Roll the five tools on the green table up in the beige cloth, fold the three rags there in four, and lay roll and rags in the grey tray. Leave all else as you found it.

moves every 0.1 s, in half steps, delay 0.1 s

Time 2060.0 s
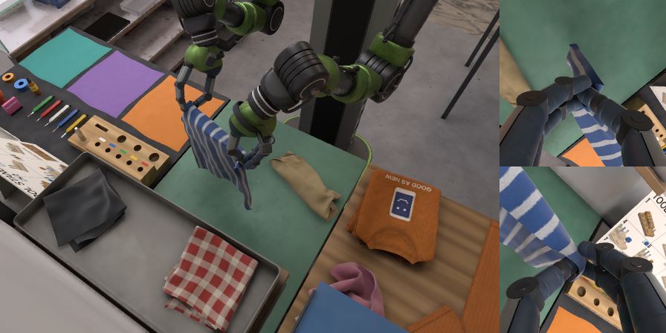C557 R458662395460559430418443498000t500492646i512504647m488502648e505669493 L494662356485598488404483480000t500503646i512499647m488494647e572659414

hold
hold
hold
hold
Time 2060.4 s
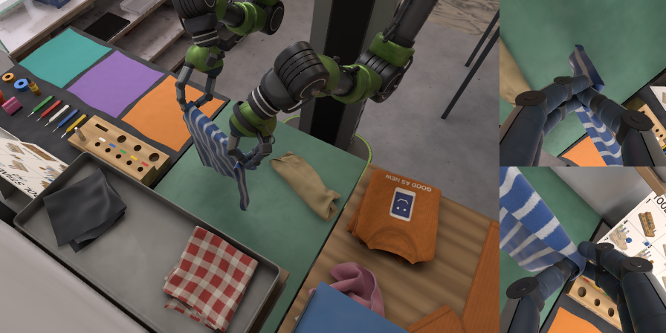C557 R458662395460559430418443498000t500492646i512504647m488502648e505669493 L494662356485598488404483480000t500503646i512498647m488493647e572659414

hold
hold
hold
hold
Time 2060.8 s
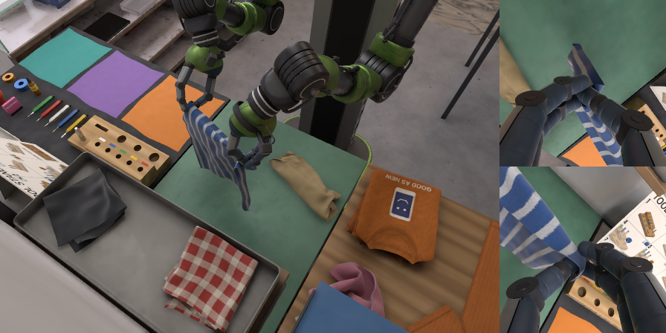C557 R458662395460559430418443498000t500492646i512504647m488502648e505669493 L494662356485598488404483480000t500503646i512498647m488493647e572659414

hold
hold
hold
hold
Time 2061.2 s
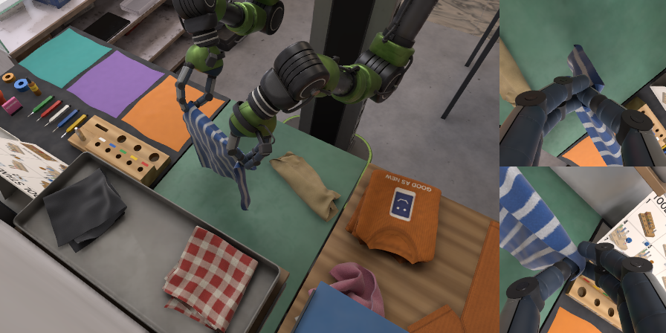C557 R458662395460559430418443498000t500492646i512504647m488502648e505669493 L494662356485598488404483480000t500503646i512498647m488493647e572659414

hold
hold
hold
hold
hold
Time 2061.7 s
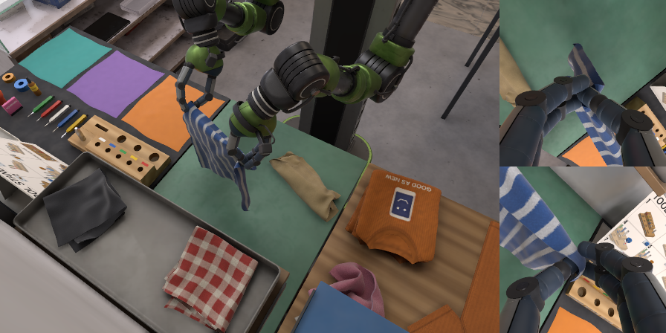C557 R458662395460559430418443498000t500492646i512504647m488502648e505669493 L494662356485598488404483480000t500503646i512498647m488493647e572659414

hold
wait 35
R502498504499500502500 L504498505
R509500514 L512500517
R519500527499500504500 L521500531
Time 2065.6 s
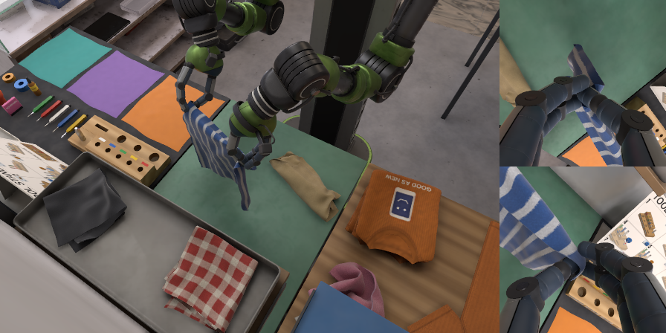C557 R458662395460559430418442498000t500492646i512504647m488502648e506669493 L494662356485598488404483480000t500503646i512498647m488493647e573659414

R525502537498498506500 L529502542
R528502539498498506500 L531502546
R527506538498498506500 L530506543
R525508534498498506500 L530508540
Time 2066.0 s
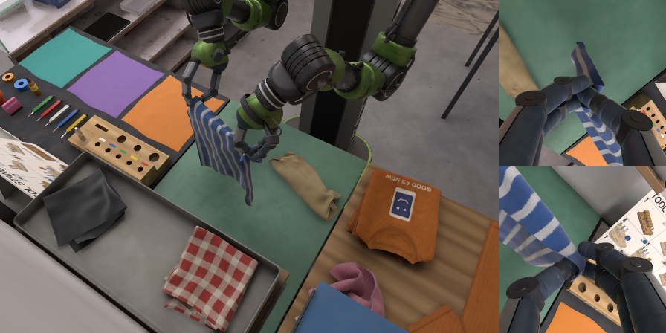C557 R462663401459557429420440498000t500492646i512504647m488502648e511669501 L498662363484598488404482480000t500503646i512498647m488493647e577662419

R523510533498498506500 L529510537
R521510531 L529510537
R523512530499498502500 L528512539501500498500
R524514531500498500500 L530514540
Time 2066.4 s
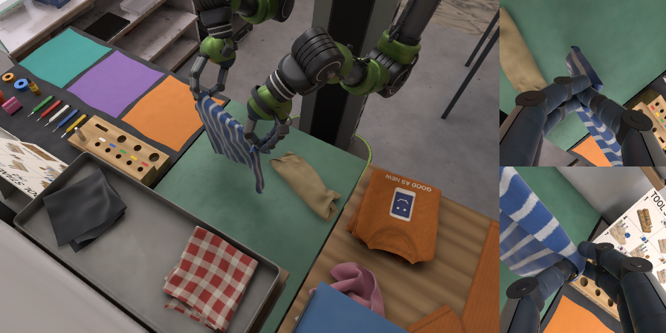C557 R466665407458555428422438498000t500492646i512504647m488502648e516668509 L503664369485598488404482480000t500503646i512498647m488493647e582665424

R525520529503498500500 L531520539
R524524528504500498500 L532524537
R519528522504500498500 L527528531
R512528517504500498500 L519528522
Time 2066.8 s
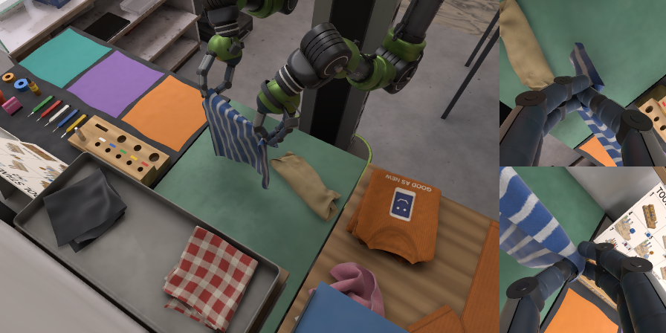C557 R470668411459556428421438497000t500492646i512504647m488502648e520667516 L508668376485598489404483480000t500503646i512498647m488493647e589667430

R504530505505500496500 L508530509
R495530494508500496500 L498532496
R486532482510500493500 L486534485
R478532476512500494500 L479534474
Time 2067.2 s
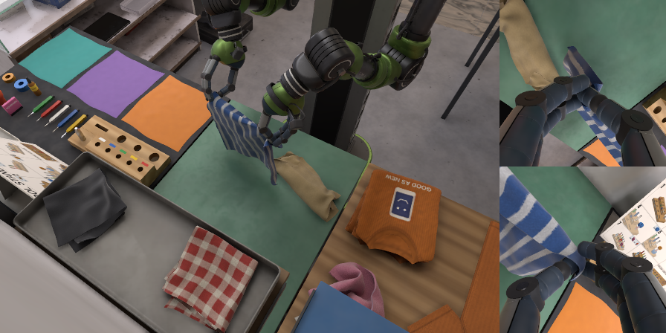C557 R470674412460560430420440494000t500492646i512504647m488502648e519667515 L509673377485598489404483480000t500503646i512498647m488493647e591668432

R475534471513500492500 L475534471
R473532469512500494500 L474532468
R475532471512500494500 L475532471
R476532472509500494500 L478532473
